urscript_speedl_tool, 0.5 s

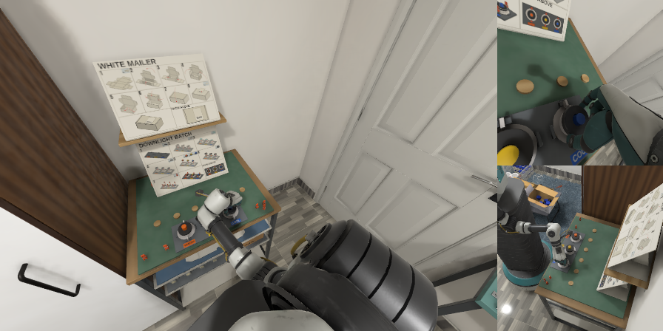R -89 698 465, -1 100 -1, 38 1 92, 35, tips 15 12 124, 15 80 125, 7 44 63, -10 41 57, -22 42 51. Base. Head -43 42. Camera 753, 0 67 74, 100 0 0

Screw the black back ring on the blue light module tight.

speedl(in_tool([-0.001, -0.002, 0.002, -0.01, 0.00, 1.88]), a=5)
rq_move(200)
set_thumb([0.000, 0.000, 0.000])
set_index([0.000, 0.000, 0.000])
set_middle([0.000, 0.000, 0.000])
set_ring([-0.002, 0.002, -0.002])
set_little([0.000, 0.000, 0.000])
set_base([0.000, 0.000, 0.000])
set_head([0.00, 0.00])
